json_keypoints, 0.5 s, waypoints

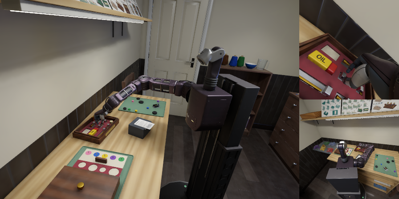R 626 -251 44, 1 -1 -100, 84 -54 1, 7, tips 13 26 104, 13 52 105, 5 38 53, -8 36 47, -18 35 43. Base. Camera 566 743 669, -24 -88 -41, -97 22 8
{"arm": {"points": [624.0, -250.2, 163.9, 614.3, -243.7, 43.7, 636.9, -258.1, 44.1], "thumb": [13.0, 25.8, 104.0], "index": [13.1, 52.5, 105.3], "middle": [5.2, 37.9, 53.2], "ring": [-8.3, 35.5, 47.2], "little": [-18.4, 34.9, 42.8]}, "base": [0.0, 0.0, 0.000]}

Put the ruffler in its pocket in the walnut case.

{"arm": {"points": [507.8, -351.8, 191.0, 491.8, -336.6, 70.8, 525.0, -368.9, 71.3], "thumb": [12.5, 12.1, 104.0], "index": [12.7, 66.1, 105.3], "middle": [5.2, 36.6, 61.7], "ring": [-8.1, 33.1, 54.8], "little": [-17.8, 32.4, 49.6]}, "base": [0.0, 0.2, 0.000]}
